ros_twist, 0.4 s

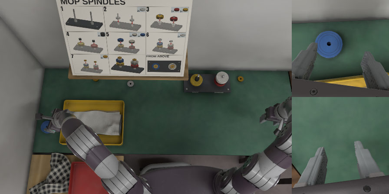R 319 -418 132, -1 0 -100, 26 96 0, 49. L 410 576 66, 20 57 -80, 94 -33 0, 78. Base. Camera 79 144 1287, 32 -2 -95, -8 -100 -1

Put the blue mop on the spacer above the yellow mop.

right_twist: {linear: {x: 0.000, y: 0.001, z: 0.000}, angular: {x: 0.00, y: 0.00, z: 0.00}}
right_gripper: {position: 0.049}
left_twist: {linear: {x: -0.025, y: 0.076, z: -0.010}, angular: {x: -0.01, y: 0.00, z: 0.17}}
left_gripper: {position: 0.078}
cmd_vel: {linear: {x: 0.000, y: 0.000}, angular: {z: 0.000}}
